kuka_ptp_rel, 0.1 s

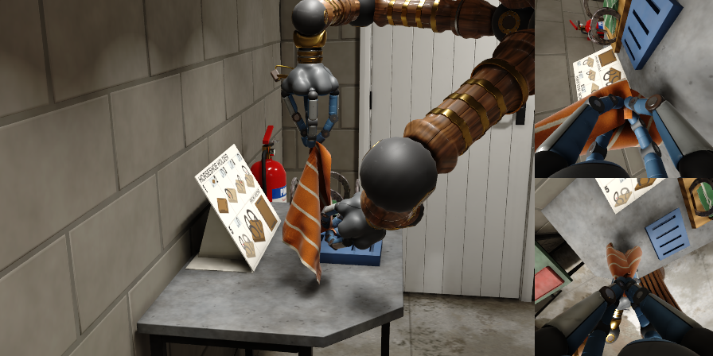R joints 33 96 -90 116 94 -87 -111, 574 -41 383, 0 0 -100, -97 -24 0, 3, tips 0 -6 182, 8 5 183, 0 16 179, -13 0 181. L joints 51 69 -139 127 146 43 -42, 517 -35 159, 59 -69 -42, -73 -23 -64, 12, tips 0 14 179, 13 0 180, 0 -17 180, -17 0 180. Torso joints 483. Base. Camera 364 1432 682, 20 -94 -26, -98 -20 -3

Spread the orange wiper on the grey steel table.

R: GRIP(0.0)
L: GRIP(0.0)
L: SET_thumb({thumb_x 0.0, thumb_y -1.5, thumb_z 0.1})
L: SET_index({index_x -2.7, index_y 0.0, index_z -0.7})
L: SET_middle({middle_x 0.0, middle_y 1.0, middle_z -0.6})
L: SET_ring({ring_x 2.5, ring_y 0.2, ring_z -0.9})
